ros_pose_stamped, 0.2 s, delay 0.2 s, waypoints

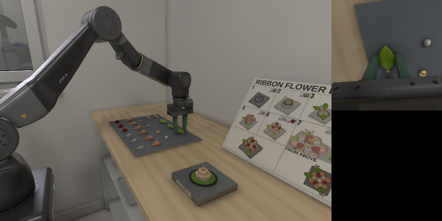R 691 102 27, 0 0 -100, -100 2 0, 36. Base. Camera 247 -601 346, 45 85 -27, 88 -47 -1
pose: {position: {x: 0.6912, y: 0.1018, z: 0.0272}, orientation: {x: 0.699, y: -0.715, z: 0.001, w: 0.001}}
gripper: {position: 0.0358}
base: {forward: 0.0000, left: 0.0000, turn_left: 0.000}

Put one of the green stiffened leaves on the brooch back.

pose: {position: {x: 0.6911, y: 0.1015, z: 0.0474}, orientation: {x: 0.699, y: -0.715, z: 0.001, w: 0.001}}
gripper: {position: 0.0200}
base: {forward: 0.0002, left: 0.0004, turn_left: 0.000}
